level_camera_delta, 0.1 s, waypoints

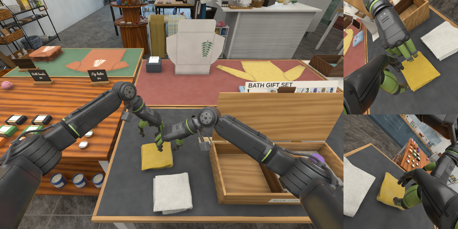R -15 536 372, -18 98 5, -98 -18 1, 40, tips 15 19 125, 23 74 125, 6 74 125, -10 40 66, -22 39 59. L -91 520 429, -18 98 -6, -98 -18 -10, 41, tips 15 -19 124, 24 -75 126, 7 -74 125, -10 -40 66, -21 -39 60. Base. Head 0 43. Camera 638, 0 68 73, 100 0 0

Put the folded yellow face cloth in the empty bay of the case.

R499499504499499499499t500500500i500500500m500500500r500500500l500500500 L477488483501491498501t500501500i500500499m500500500r500500500l500500500 B499500500
